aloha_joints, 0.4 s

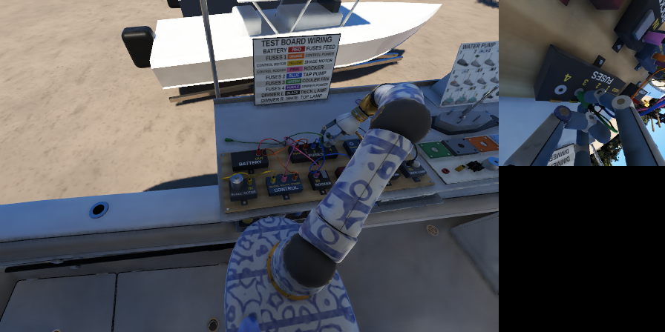R joints 48 48 11 69 16 85 -134, 491 -249 71, 0 53 -85, -1 85 53, 21, tips 0 28 101, 12 5 144, -12 9 145. Torso joints 537. Base. Head -8 55. Camera 10 142 650, 57 -8 -82, -14 -99 0
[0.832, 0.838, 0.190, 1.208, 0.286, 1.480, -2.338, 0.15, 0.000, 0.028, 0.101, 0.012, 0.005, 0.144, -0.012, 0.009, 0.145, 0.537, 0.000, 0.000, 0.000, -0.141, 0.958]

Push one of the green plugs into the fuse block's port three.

[0.829, 0.854, 0.189, 1.219, 0.283, 1.454, -2.343, 0.04, 0.000, 0.028, 0.101, -0.010, 0.001, 0.132, 0.008, 0.001, 0.133, 0.536, 0.000, 0.000, 0.000, -0.141, 0.955]
